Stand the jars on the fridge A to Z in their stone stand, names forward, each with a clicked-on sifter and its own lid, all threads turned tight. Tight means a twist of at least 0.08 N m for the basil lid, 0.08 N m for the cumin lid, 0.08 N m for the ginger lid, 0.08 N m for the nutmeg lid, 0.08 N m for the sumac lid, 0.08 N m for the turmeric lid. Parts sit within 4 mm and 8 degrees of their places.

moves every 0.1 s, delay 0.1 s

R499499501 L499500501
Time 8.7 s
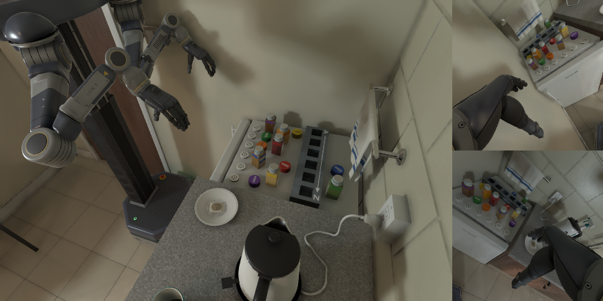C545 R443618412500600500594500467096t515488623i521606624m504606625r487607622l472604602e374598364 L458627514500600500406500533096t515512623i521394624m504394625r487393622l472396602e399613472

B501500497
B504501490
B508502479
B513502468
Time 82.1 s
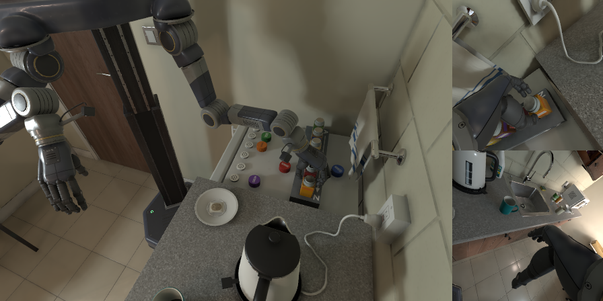C545 R395618344500600500533500406096t515488623i521606624m504606625r487607622l472604602e314598368 L559664380500600500407500536048t515485624i524421625m507422625r490459560l478459554e477633440

L447493522500509500500l501501504
L440505524500510500500l500500502
L438509524500511500500r500500502
L439510524500511501500l500500501
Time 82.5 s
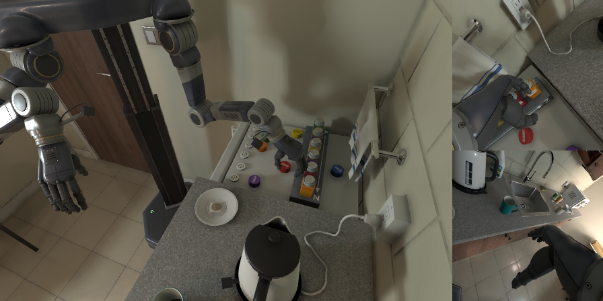C545 R395618344500600500533500406096t515488623i521606624m504606625r487607622l472604602e314598368 L539660389501600500412501547047t515484624i524422625m507422625r490461564l479461559e462638450

L439511524501511501500r500499501
L439512524501512501500
L440512524500511500500
L446519522500509500500
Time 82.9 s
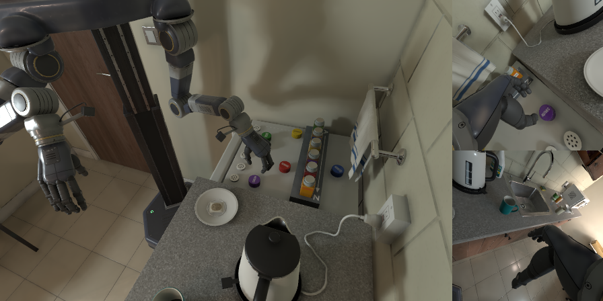C545 R395618344500600500533500406096t515488623i521606624m504606625r487607622l472604602e314598368 L512665399500600500421500562047t515484624i524422625m507422625r490460566l479461560e439636468

L458531516500508501500
L474536511500505501500
L489531505
L498522502
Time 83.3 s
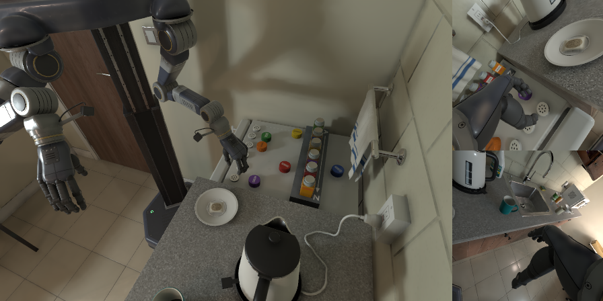C545 R395618344500600500533500406096t515488623i521606624m504606625r487607622l472604602e314598368 L494676406501600500429500570047t515484624i524422625m507422625r490460566l479461560e423627482

L501512501
L501504501
L500501501
hold
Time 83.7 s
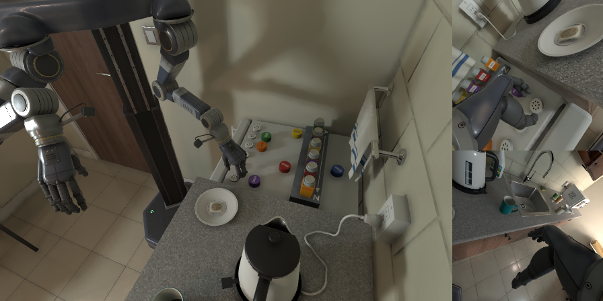C545 R395618343500600500533500406096t515488623i521606624m504606625r487607622l472604602e314598368 L493683406500600500429500570047t515484624i524422625m507422625r490460566l479461560e423626483

hold
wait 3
L501500501
hold
hold
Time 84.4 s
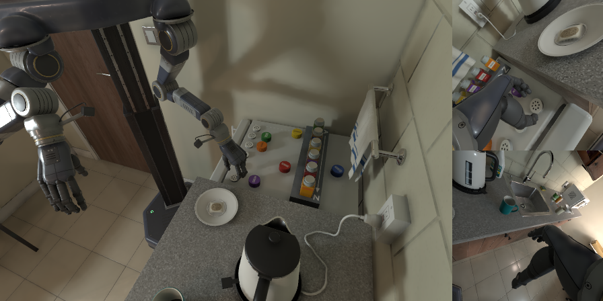C545 R395618344500600500533500406096t515488623i521606624m504606625r487607622l472604602e314598368 L493683406500600500429500570047t515484624i524422625m507422625r490460566l479461560e423627483

L500509501
L500518501t500496500i500504500m500504500
L501519501t500495500i500505500m500505500
L501515501i500505500m500505500
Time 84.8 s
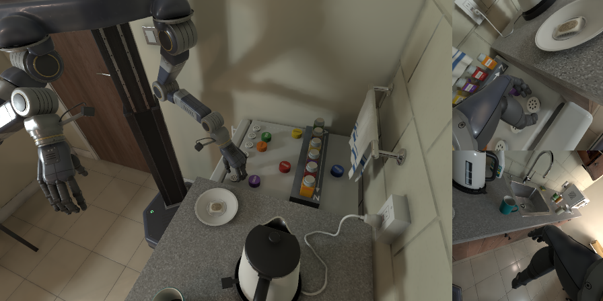C545 R395618344500600500533500406096t515488623i521606624m504606625r487607622l472604602e314598368 L493688406500600500429500570043t515482624i524425625m507424625r490460566l479461560e423627482

L500509501t500496500i500505500m500505500
L499505501t500496500i500505500m500505500
Li500505500m500505500
Lt501500500i500502500m500502500
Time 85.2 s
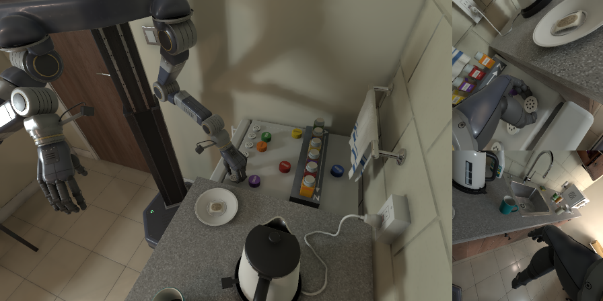C545 R395618344500600500533500406096t515488623i521606624m504606625r487607622l472604602e314598368 L494690406500600500429500570035t514481624i524430625m507430625r490460566l479461560e424627482

Lt501495499l500500499
Lt502491499i499503499m499502499r500500497l500500497
L500503503t502490499l501500497
L502494502t502489499i499503499m500503499r500500497
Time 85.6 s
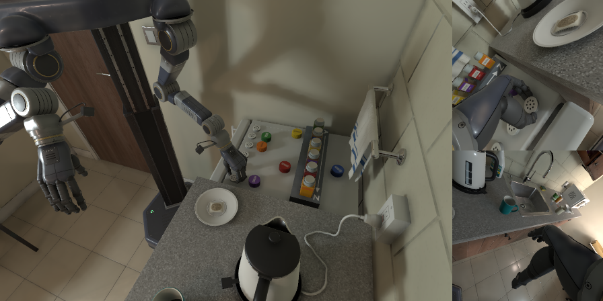C545 R395618344500600500533500406096t515488623i521606624m504606625r487607622l472604602e314598368 L494690406500600500429500570034t514481624i524431625m506431625r490460564l478461558e424627482

L507482499i500504499r500500497l501499498
L522471492t500491499i500505499m500504499l501500498
L536467487500499500500r500500497l500500498
L545469483r500500497l500500498
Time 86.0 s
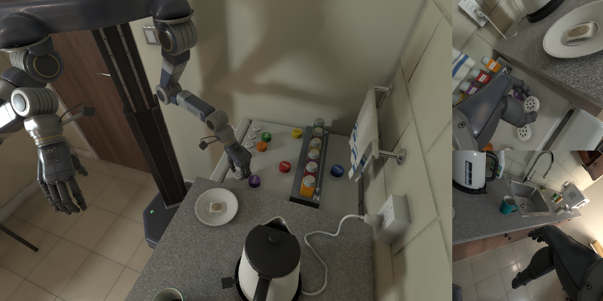C545 R395618344500600500533500406096t515488623i521606624m504606625r487607622l472604602e314598368 L500681404500600500429500570033t515479625i524431625m506431625r490460561l479460555e427629480

L550472482500499500500
L551474482500498500500r500499498l500499498
L551476482
L551476482499499500500
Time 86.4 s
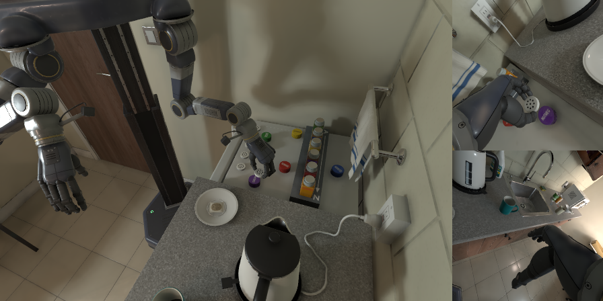C545 R395618343500600500533500406096t515488623i521606624m504606625r487607622l472604602e314598368 L521669395500600500427499568033t514479625i524431625m506431625r490459558l479460553e444638464

L551476481499498499500r499499499l500499499
L551477481500498499500
L551479481
L548483483500498500500t500491498r500499499
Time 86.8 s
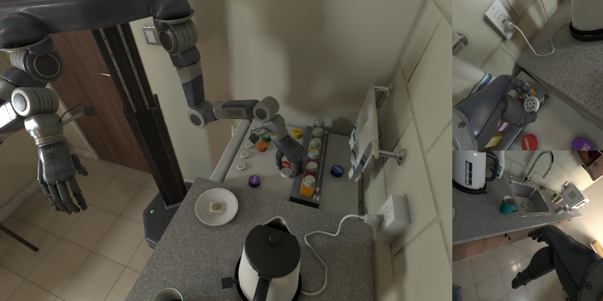C545 R395618344500600500533500406096t515488623i521606624m504606625r487607622l472604602e314598368 L544660386500600500426500567033t514479625i524431625m506431625r490458557l478458552e464638447

L541490485
L527499490
L514506495
L505507499
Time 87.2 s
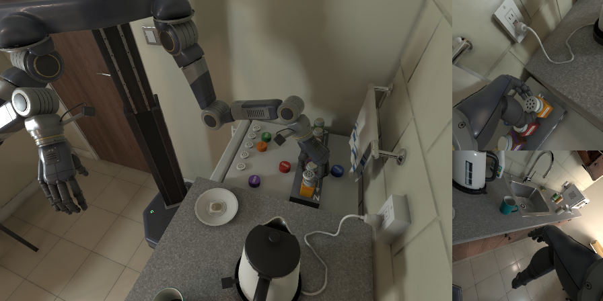C545 R395618344500600500533500406096t515488623i521606624m504606625r487607622l472604602e314598368 L559657380499600501425499566033t514479624i524431625m506431625r490458556l478458551e479632437

L500504501
hold
hold
hold
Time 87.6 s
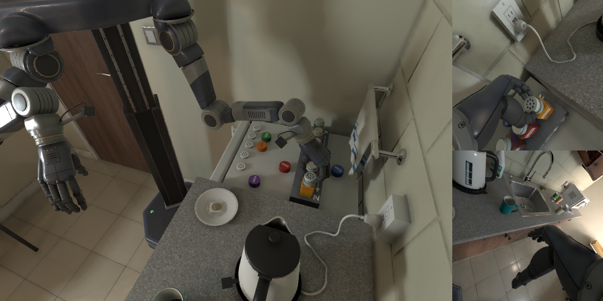C545 R395618344500600500533500406096t515488623i521606624m504606625r487607622l472604602e314598368 L560659380500600500425500566033t514479624i524431625m506431625r490458556l478458551e479632437

L500500501
hold
L499501501
L499503501
L499505501
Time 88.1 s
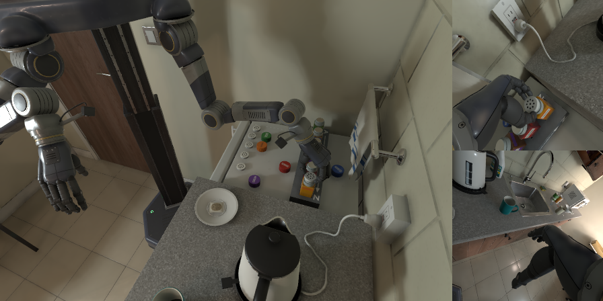C545 R395618344500600500533500406096t515488623i521606624m504606625r487607622l472604602e314598368 L560660380500600500425500566033t514479624i524431625m506431625r490458556l478458551e479632437

L500505501
L500505500
L500504501
L499502501
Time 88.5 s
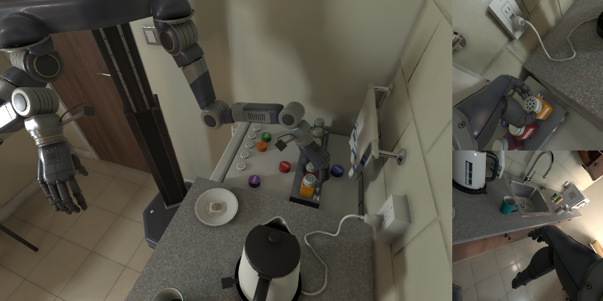C545 R395618344500600500533500406096t515488623i521606624m504606625r487607622l472604602e314598368 L560662380500600500425500566033t514479624i524431625m506431625r490458556l478458551e479632437

L499501501t501494499i499504499m500503499
Lt500498500i500501500m500501500
L499500501t500501500i500499500m500499500
Lt500502500i500498500m500498500
Lt500503500i500497500m500497500
L500499501t500504500i500496500m500496500
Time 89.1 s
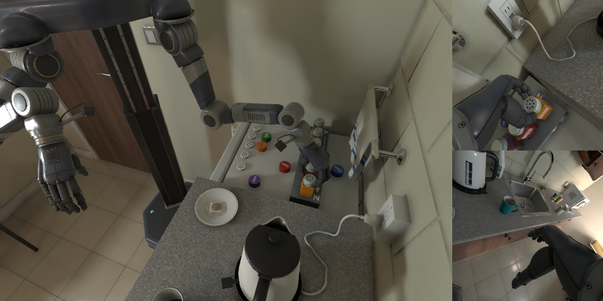C545 R395618344500600500533500406096t515488623i521606624m504606625r487607622l472604602e314598368 L560663380500600500425500566036t513481624i524429625m506429625r490458556l478458551e478632437

Lt500502500i500496500m500495500r500501501l500501501
Lt501501500i500497500r500503503l500502504
Lt501499500r500501506l500501503
Lr500501505l501502503
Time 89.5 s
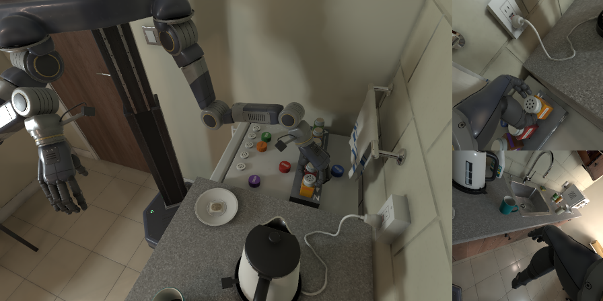C545 R395618344500600500533500406096t515488623i521606624m504606625r487607622l472604602e314598368 L560663380500600500425500566044t514483624i524425625m506424625r490459558l478460553e479632437

L499498500l501501504
Lt501500500r500500502
L499499501r500500502l500499503
Lr500500502l500500502
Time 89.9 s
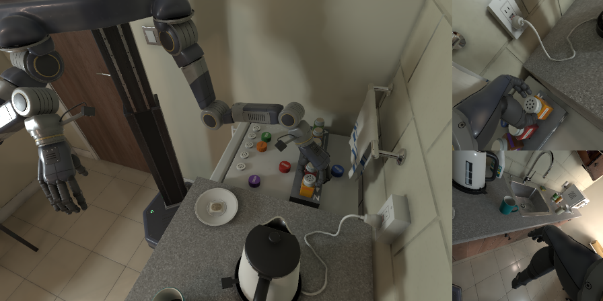C545 R395618344500600500533500406096t515488623i521606624m504606625r487607622l472604602e314598368 L560662380500600500425500566043t514483624i524424625m506424625r490460563l479461558e479632437

Lr500500502
L499496501
L499491501
L497489503r500500501
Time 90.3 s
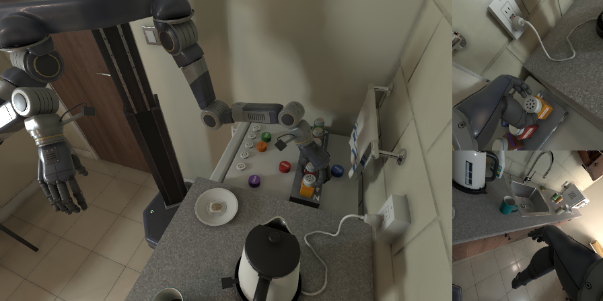C545 R395618344500600500533500406096t515488623i521606624m504606625r487607622l472604602e314598368 L560661380500600500425500566043t515483624i524424625m506424625r490460565l478461560e479632437

L492492507
L488496510
L486499512
L489503510
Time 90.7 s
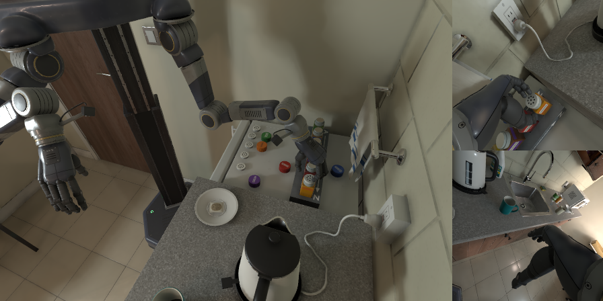C545 R395618344500600500533500406096t515488623i521606624m504606625r487607622l472604602e314598368 L557659383500600500425500566044t515483624i524424625m506424625r490460566l478461560e477633438

L494508506
L499510502
L500513501500500500500
L499518501i499498500
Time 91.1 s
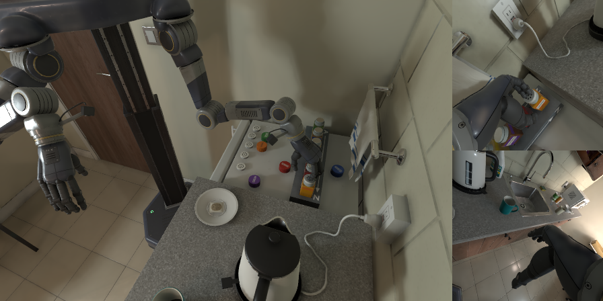C545 R395618344500600500533500406096t515488623i521606624m504606625r487607622l472604602e314598368 L555660384501600499425501566042t515483624i524426625m506425625r490460566l478461560e474635441

L499522502i499497501
L498524503m501497502
L498523503i500495502m501496502
Li500494502m501495502
